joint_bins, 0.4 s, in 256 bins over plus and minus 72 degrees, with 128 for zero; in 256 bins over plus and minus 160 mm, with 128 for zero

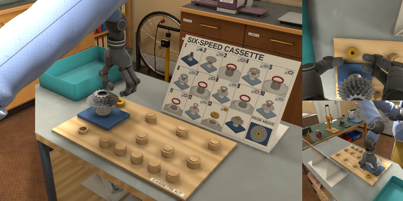R joints -49 143 35 98 -59 29 -103, 802 -380 72, -2 0 -100, -42 -91 0, 47, tips 0 -35 160, 15 34 161, -15 34 161. Torso joints 573. Base. Camera -315 -760 691, 85 19 -49, 23 -97 1

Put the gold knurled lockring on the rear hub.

123 128 129 127 130 125 105 80 128 128 128 128 129 129 128 129 129 129 128 128 128
